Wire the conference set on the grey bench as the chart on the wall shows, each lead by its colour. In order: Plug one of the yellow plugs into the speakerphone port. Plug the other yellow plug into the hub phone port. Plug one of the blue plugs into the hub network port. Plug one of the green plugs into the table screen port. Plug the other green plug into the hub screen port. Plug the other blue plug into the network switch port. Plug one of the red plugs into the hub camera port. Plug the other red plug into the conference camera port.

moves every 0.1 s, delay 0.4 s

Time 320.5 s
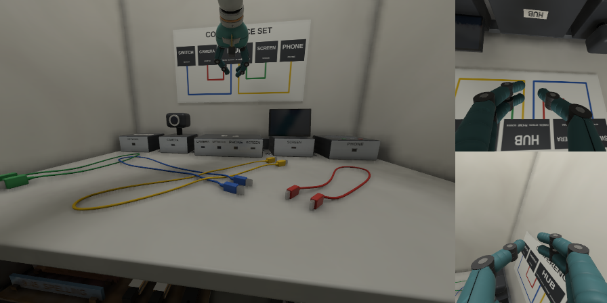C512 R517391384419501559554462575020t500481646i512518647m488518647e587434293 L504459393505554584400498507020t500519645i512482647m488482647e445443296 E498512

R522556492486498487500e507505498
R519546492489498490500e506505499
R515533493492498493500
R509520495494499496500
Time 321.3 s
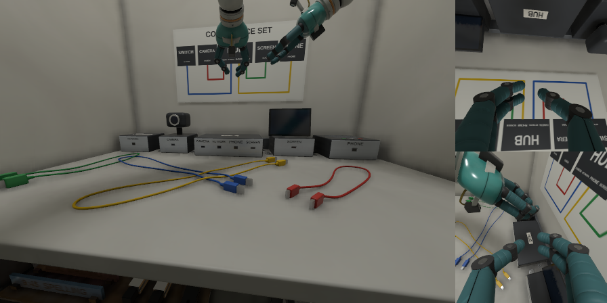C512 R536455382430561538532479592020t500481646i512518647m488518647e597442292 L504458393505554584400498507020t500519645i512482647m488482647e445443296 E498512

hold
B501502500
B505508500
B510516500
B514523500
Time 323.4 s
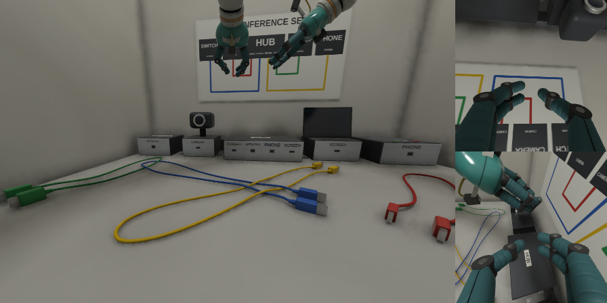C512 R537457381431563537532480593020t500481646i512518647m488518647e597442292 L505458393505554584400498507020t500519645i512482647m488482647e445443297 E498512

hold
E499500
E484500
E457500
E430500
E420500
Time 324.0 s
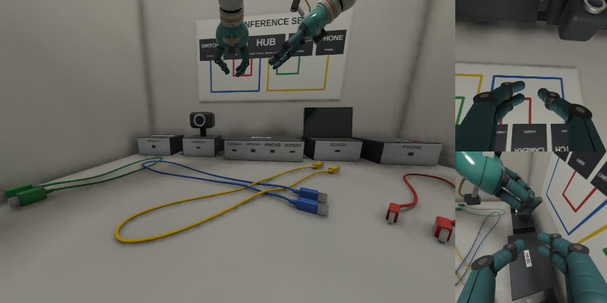C512 R537457381431563537532480593020t500481646i512518647m488518647e598442292 L505458393505554584400498507020t500519645i512482647m488482647e445443296 E498512

E432500
hold
hold
hold
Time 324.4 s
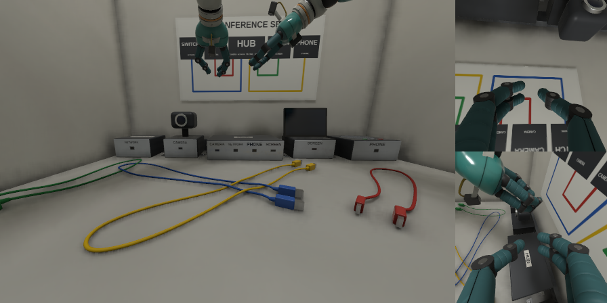C512 R515457385427563527518480596020t500481646i512518647m488518647e588442305 L481458392493554584400498493020t500519645i512482647m488482647e436443288 E490512

hold
hold
hold
hold
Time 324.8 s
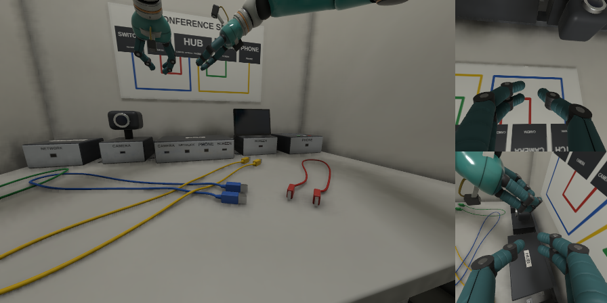C512 R479457384423563509496480598020t500481646i512518647m488518647e568442323 L444458383474554580405498470020t500519645i512482647m488482647e424443272 E476512

R507509495504498496500t500499500
R515519489508496491500
R523528485510494489500
R526534482510494490500
R527537481509494490500
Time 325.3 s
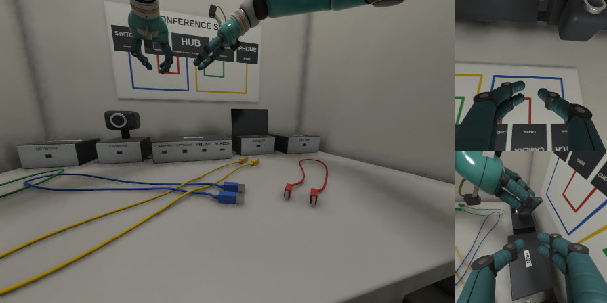C512 R478457384423563509495480598020t500481646i512518647m488518647e567442323 L443458383474554580405498469020t500519645i512482647m488482647e424443271 E476512

R527536481509493489500e529501489
R528536481508493489500
R528536480508493489500
R528537480508493488500
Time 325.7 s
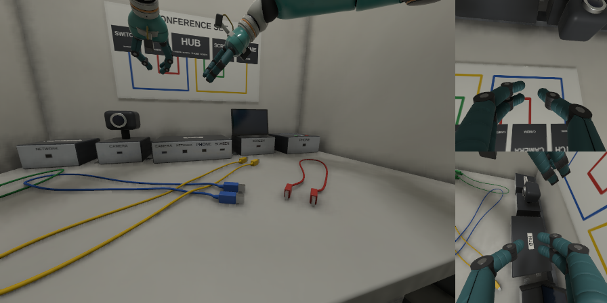C512 R488471377432573513483468593020t500480646i512518647m488518647e579443321 L443458383474554580405498470020t500519645i512482647m488482647e424443271 E476512

R527537481507493488500
R526537482506493489500
R526537482506492489500
R526537482506492488500
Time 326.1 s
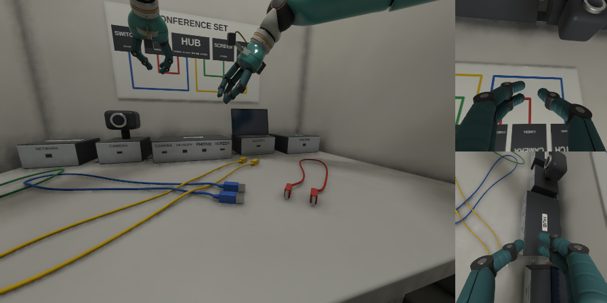C512 R500487369444581517468460586020t500480646i512518647m488518647e592445316 L443458383474554580405498470020t500519645i512482647m488482647e424443271 E476512

R525538482506492488500e511502492
R520536485505492488500e507501495
R514531489505492489500
R508527494504492489500
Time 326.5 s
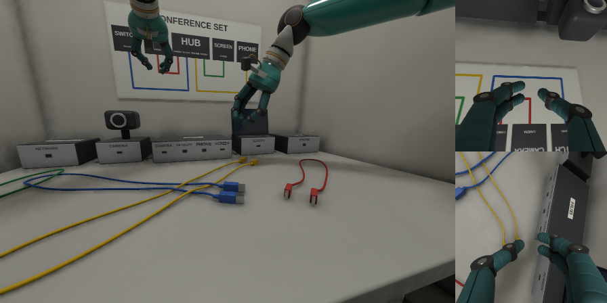C512 R512503361456588519451459577020t500480646i512518647m488518647e600447311 L443458383474554580405498470020t500519645i512482647m488482647e424443271 E476512

R503522498503493491500
R500513499502496494500
R500505500
R500500500
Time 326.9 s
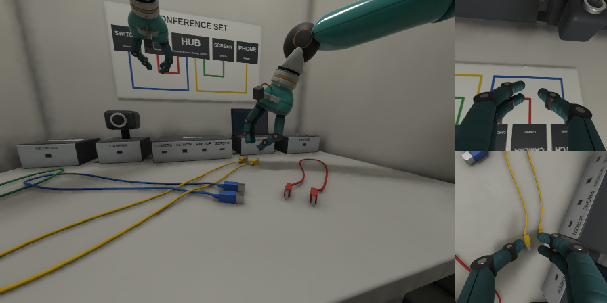C512 R520518355469592522436462567020t500480646i512518647m488518647e604448309 L443458383474554580405498469020t500519645i512482647m488482647e424443271 E476512

hold
R500500500t500503500i500497500m500497500
R501506503500498500500t500505499i500496499m500496499
R502511505500496500500t500503500i500497500m500497500
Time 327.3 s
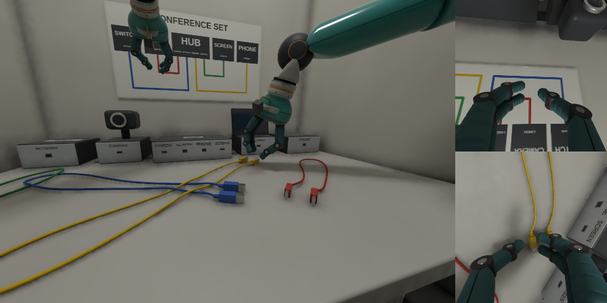C512 R521522355475594523430466562020t500480646i512518647m488518647e602449311 L443458383473554580405498469020t500519645i512482647m488482647e424443271 E476512

R502511505500495500500t500506498i500495499m500495499
R501509504500496501500t500500501i500500501m500500501
R501508502500497500500t500499500i500501500m500501500
R500506501500499500500
R498503502t500499500
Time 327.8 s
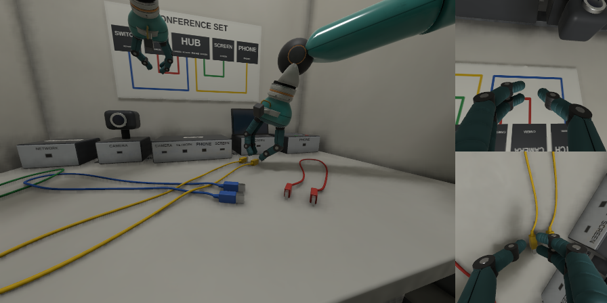C512 R521525356474594522428466560014t500484645i512515646m488515646e601450311 L443458383474554580405498469020t500519645i512482647m488482647e424443271 E476512

R496503503
R496503503
R496502503
R496502503
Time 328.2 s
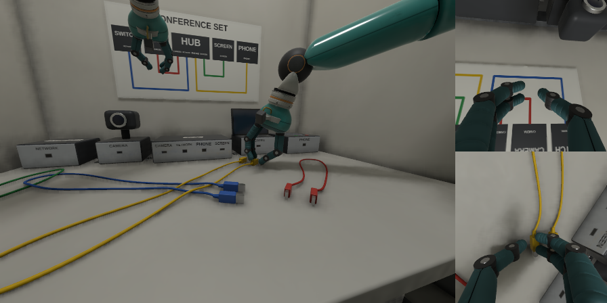C512 R522528357473594521426465557013t500484645i512515646m488515646e601452312 L443458383474554580405498469020t500519645i512482647m488482647e424443271 E476512

R496503503499500499500
R497503502495500494500
R499502501490500488500m500499500
R500503500488500484500i500499500
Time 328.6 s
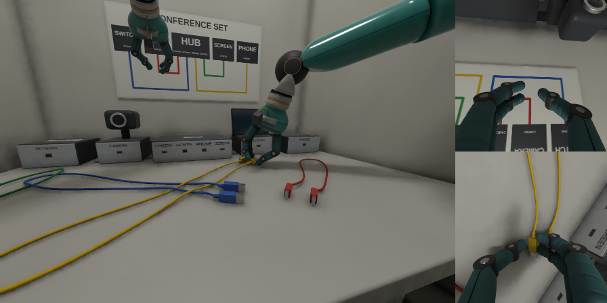C512 R520528358473594521426465557014t500484645i512516646m488516646e599452313 L443458383473554580405498469020t500519645i512482647m488482647e424443271 E476512

R499502500488500485500m500498500e466499516
R499502500491500488500
R499502500495500492500
R500503500497500496500
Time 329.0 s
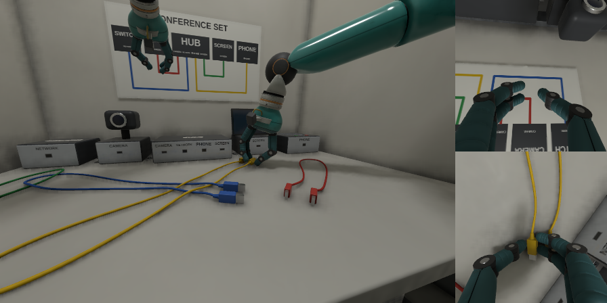C512 R519529359481597514423477559015t500484645i512516646m488516647e593452317 L443458383473554580405498469020t500519645i512482647m488482647e424443271 E476512

hold
R500503500
Rt500504500i500496500m500496500
Ri500495500
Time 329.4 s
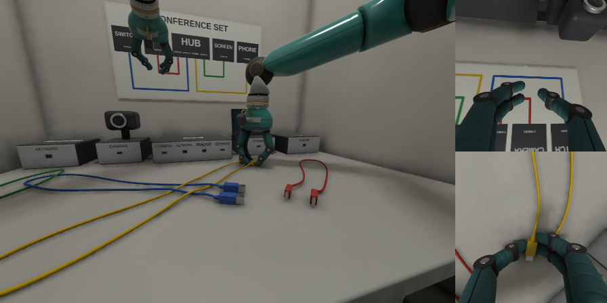C512 R519531358499600501421499561013t500484645i512515646m488515647e582453322 L443458383473554580405498469020t500519645i512482647m488482647e424443271 E476512

Rt500499500m500501500
Rt500506497i500496498m500495498
R501503500t500514494i500491496m500490496
Rt500520491i500487494m500486494
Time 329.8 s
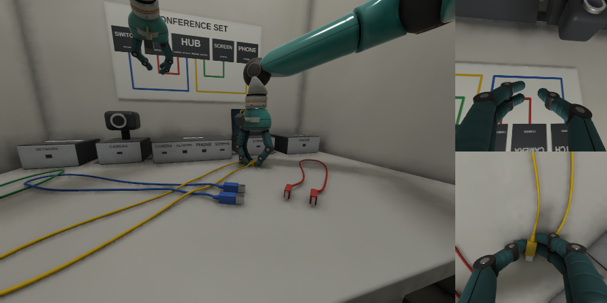C512 R519531359500600500421500561013t500484645i512514647m488514646e581453323 L443458383474554580405498469020t500519645i512482647m488482647e424443271 E476512

Ri500487494
R500501500i500486494m500486494
R500500500
R500496500
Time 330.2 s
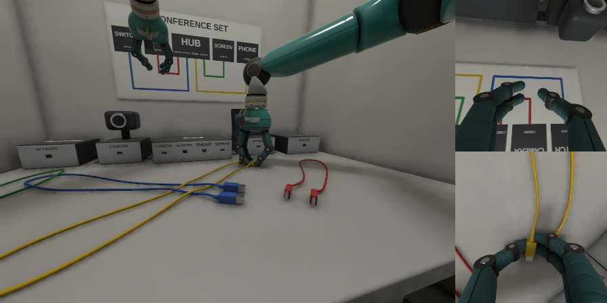C512 R519531359500600500421500561010t500486645i512512646m488513646e581453323 L443458383474554580405498469020t500519645i512482647m488482647e424443271 E476512

R500490500
R500484500
R501482500
R500488500
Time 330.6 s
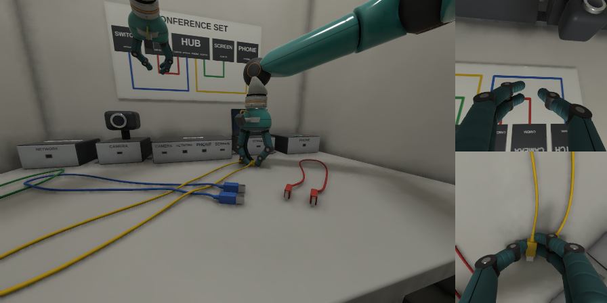C512 R519531358500600500421500561008t500487645i512512646m488513646e581453322 L443458383474554580405498469020t500519645i512482647m488482647e424443271 E476512

hold
hold
R500500501
R501498501500498500500
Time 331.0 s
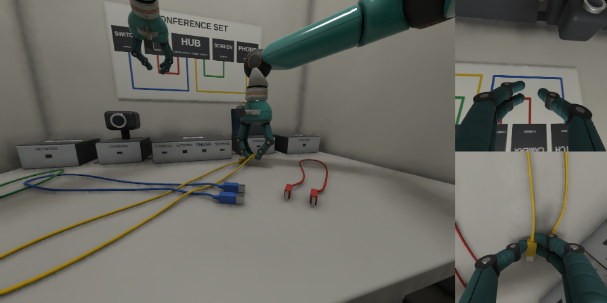C512 R519525358500600500421500561008t500487645i512512646m488513646e582451322 L443458383474554580405498469020t500519645i512482647m488482647e424443271 E476512

R505490501501492500500
R512482503502486500500
R527484508502483500500e518492490
R541491513501482500500
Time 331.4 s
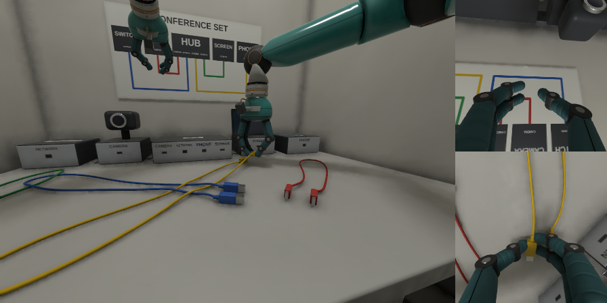C512 R519524359500600500421500561008t500487645i512512646m488513646e582451322 L443458383474554580405498469020t500519645i512482647m488482647e424443271 E476512

R547496515501482500500
R547498516501482499500
R547501515501482499500
R547501515502482499500
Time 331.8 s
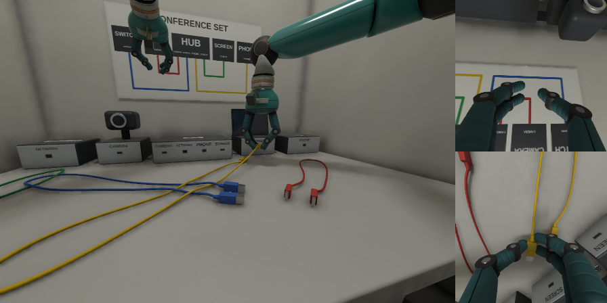C512 R525518360500600502411499546008t500487645i512512646m488513646e587448319 L443458383474554580405499470020t500519645i512482647m488482647e424443271 E476512

R548502515502482499500e519499486
R547502516501481499500
R547502517501481499500
R545504518502482499500
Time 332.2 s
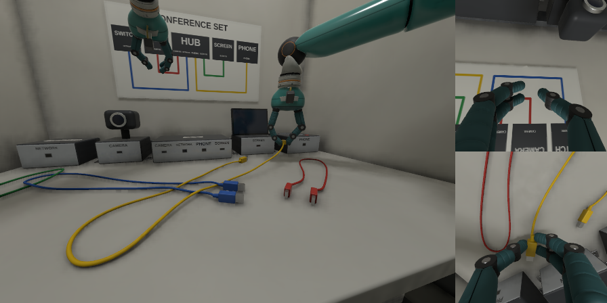C512 R545517367500600503402499521008t500487645i512512646m488513646e598449313 L443458383474554580405498470020t500519645i512482647m488482647e424443271 E476512

R538506519502482499500
R529509519502482499500
R514512519502483499500
R503512517501485498500
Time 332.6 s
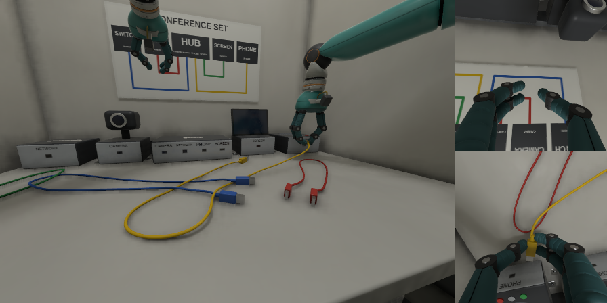C512 R566518374500600505400500493008t500487645i512512646m488513646e605450308 L443458383474554580405498469020t500519645i512482647m488482647e424443271 E476512

R499508510501491499500
hold
hold
hold
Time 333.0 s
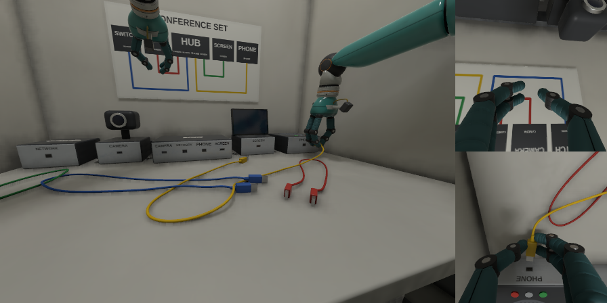C512 R579521382500600507405502468008t500487645i512512646m488513646e605452309 L443458383474554580405498469020t500519645i512482647m488482647e424443271 E476512

R499501505501500501500
R498502510502500502500
R497502512502500501500
R497501512
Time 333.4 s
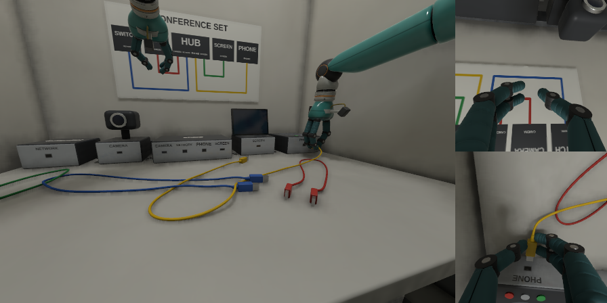C512 R579523384500600508408503460008t500487645i512512646m488513646e604454311 L443458383473554580405498469020t500519645i512482647m488482647e424443271 E476512

R498500509
R499500506
R498500507e491498505
R497500509e491501507
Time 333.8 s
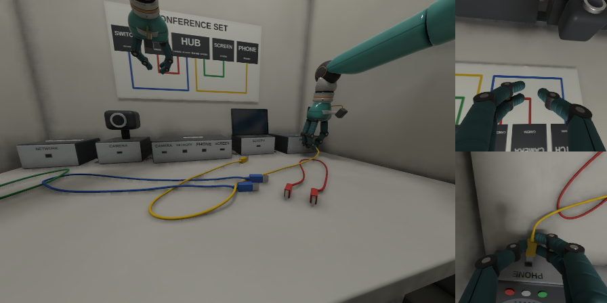C512 R578524388498600510408502460008t500487645i512512646m488513646e602455312 L443458383473554580405498469020t500519645i512482647m488482647e424443271 E476512

R497499511e491503507
R497501511e491502507
R497501510501500501500
R497500507
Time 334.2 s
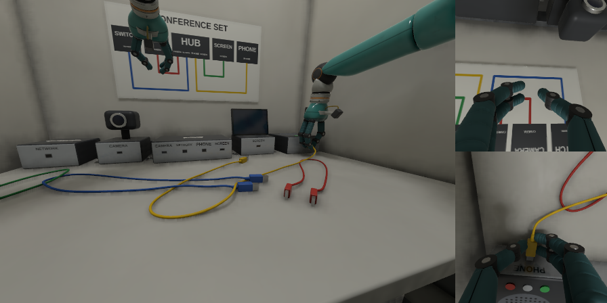C512 R577524391499600510408503460008t500487645i512512646m488513646e599455315 L443458383473554580405498469020t500519645i512482647m488482647e424443272 E476512

hold
hold
hold
R498500503 L498505496498506499500
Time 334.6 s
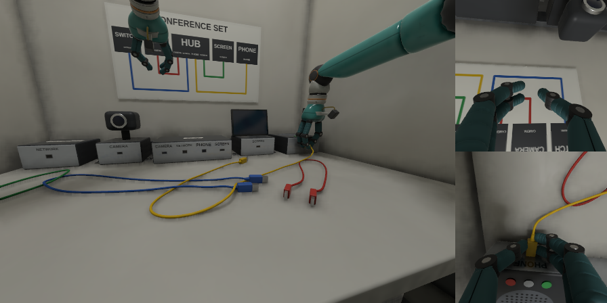C512 R577524394499600509408502460008t500487645i512512646m488513646e596456317 L443458383473554580405498469020t500519645i512482647m488482647e424443272 E476512

R499500500 L496509489496512499500
R499500499 L493512482495515499500
R499500499t500517492i500487494 L495512479496515498500
Rt500511494i500492496m500491496 L496511480496514498500
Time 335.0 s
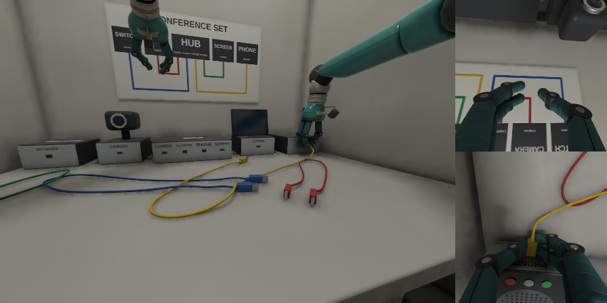C512 R577524394499600509408502460008t500487645i512512646m488513646e595456317 L443458382474554580404498470020t500519645i512482647m488482647e424443272 E476512

Rt500500499i500501499m500500499 L497509484497512499500
Rt500493501i500508501m500507501 L498505491498507499500
R500499499t500492501i500509501m500508501
R501494497t500492501m500507501
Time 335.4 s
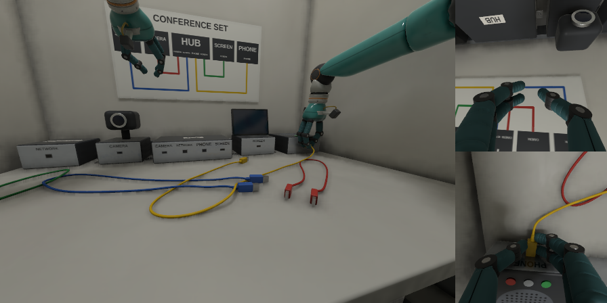C512 R577524393498599510408502460008t500487645i512512646m488513646e597456316 L442463374493559580400499491020t500519645i512482647m488482647e410445266 E476512

R501487497t500496500i500503500m500503500
R501479498t500499500
R498475500501500500500t500503500i500497500m500497500
R488477501504501501500t500505499i500497499m500496499
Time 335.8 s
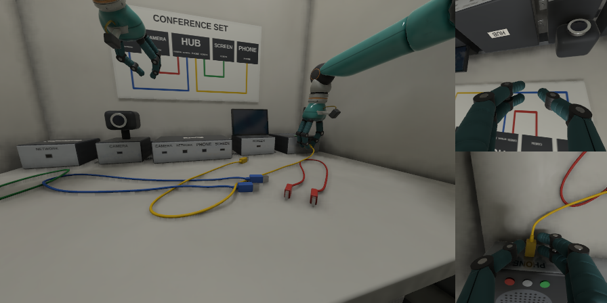C512 R577524392498599510408502460022t500480645i512519646m488519647e597456315 L441465371500561579400500500020t500519645i512482647m488482647e403447262 E476512

R475483502507501502500t500503500i500498500m500498500
R463482504509502502500t500506498i500496499m500496499
R455479505509502503500t500499500i500501500m500501500
R450477505509502503500t500499501i500500501m500501501e489489503
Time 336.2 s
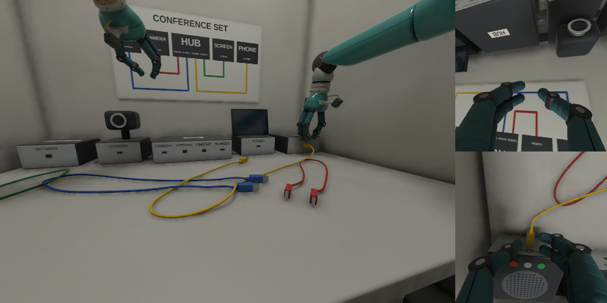C512 R576515392498599512408502461023t500479645i512519646m488519647e599453314 L441465371500562579400500500020t500519645i512482647m488482647e403447262 E476512

R450477505510502503500i500501501m500501501
R450476505510502503500
R450477505509502503500
R451478505509501504500
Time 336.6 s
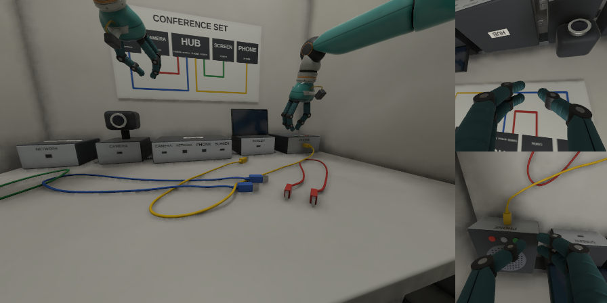C512 R559506394494597524407504463018t500482644i512517646m488517646e598450314 L441465371500562579400500500020t500519645i512482647m488482647e403447262 E476512

R450478505509501504500
R450477506510502504500e476490507
R451477506510502503500
R451477505509501503500
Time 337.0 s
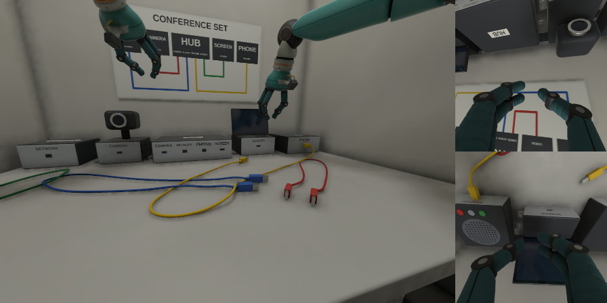C512 R537496397491592538406505467020t500481646i512518647m488518647e591446316 L441465371500562579400500500020t500519645i512482647m488482647e403447262 E476512

R450478505509501504500
R451478506509502504500
R451478506509502504500e464492504
R450478505510501504500e463491502
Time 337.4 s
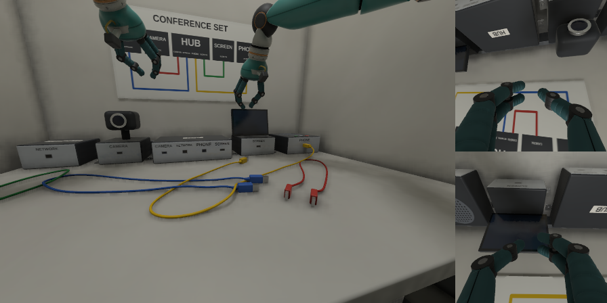C512 R515486399487585551405504469020t500481646i512518647m488518647e580443320 L441465371500561579400500500020t500519645i512482647m488482647e403447262 E476512

R451478505510501504500
R455481505509502504500
R459482505509502504500
R464484504509501504500
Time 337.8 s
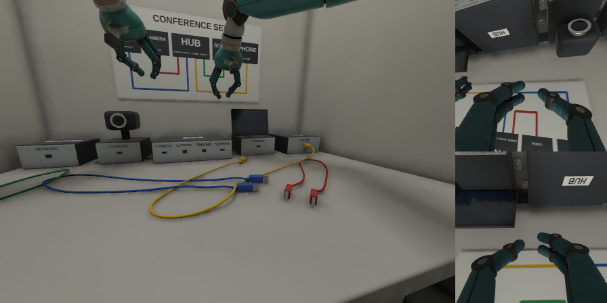C512 R493476402484577562404502472020t500481646i512518647m488518647e565440322 L441465371500562579400500500020t500519645i512482647m488482647e403447262 E476512

R470487503508500503500
R483493502505500502500
R495498501
hold
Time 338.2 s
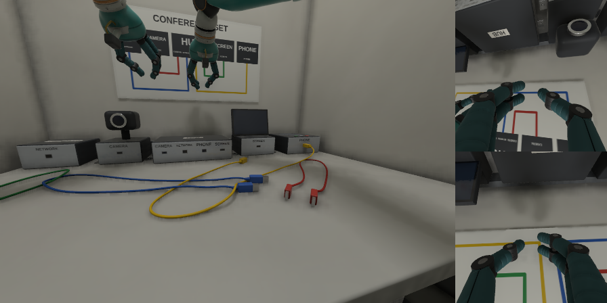C512 R474467404481567572403501474020t500481646i512518647m488518647e549438322 L441465371500562579400500500020t500519645i512482647m488482647e403447262 E476512

hold
hold
hold
R500500500 B500499496
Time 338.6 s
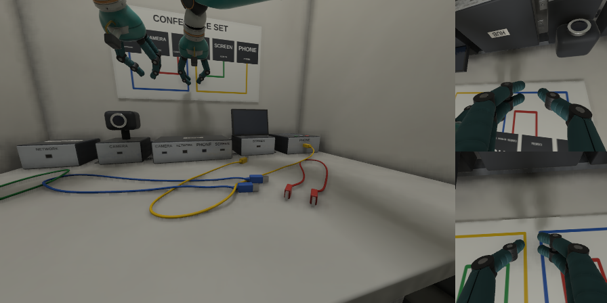C512 R468464405480562576403500474020t500481646i512518647m488518647e543438321 L441465371500562579400500500020t500519645i512482647m488482647e403447262 E476512

B500495484
B500490467
B500485451
B500481440
B500479434
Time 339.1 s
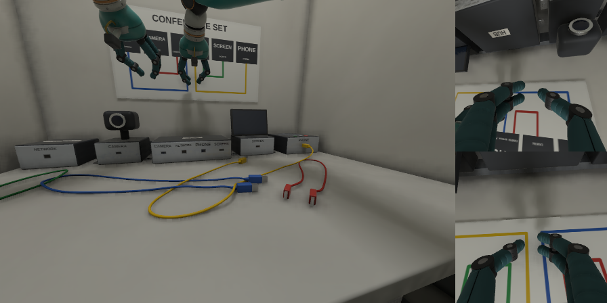C512 R468464405480561576403500474020t500481646i512518647m488518647e542438322 L441465371500561579400500500020t500519645i512482647m488482647e403447262 E476512

B499480435
B499482440
B500485450
B500489464
